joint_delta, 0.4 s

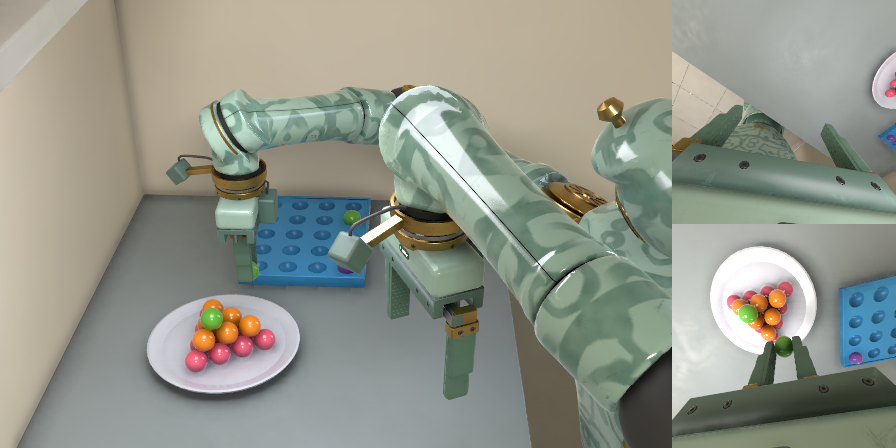R joints -46 99 80 103 146 -132 96, 471 -469 123, 0 -1 -100, -42 -91 1, 24. L joints 149 1 -86 83 -91 121 -135, 407 -66 281, 0 0 -100, 0 -100 0, 110. Torso joints 152. Base. Camera 704 502 813, -30 -79 -53, -93 36 -1

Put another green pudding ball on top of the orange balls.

R488554483472467562481499 L501500501499500501499500 B500500500
